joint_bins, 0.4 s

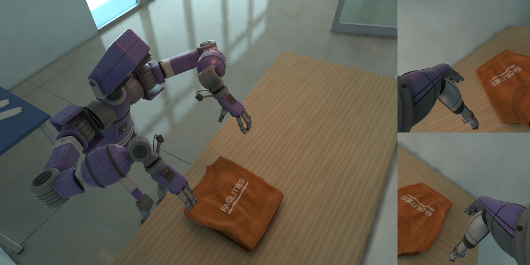R joints 137 51 -92 110 -105 79 -120, 545 -165 302, 0 0 -100, 100 2 0, 96, tips 15 -12 123, 21 104 125, 3 106 126, -13 106 122. L joints 130 55 -83 112 72 -84 58, 537 195 303, 0 0 -100, -100 -2 0, 96, tips 15 12 123, 21 -101 126, 4 -106 126, -13 -107 122. Torso joints 414. Base. Camera 948 -466 1134, -45 50 -74, 81 58 -10

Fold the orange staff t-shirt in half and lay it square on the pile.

done
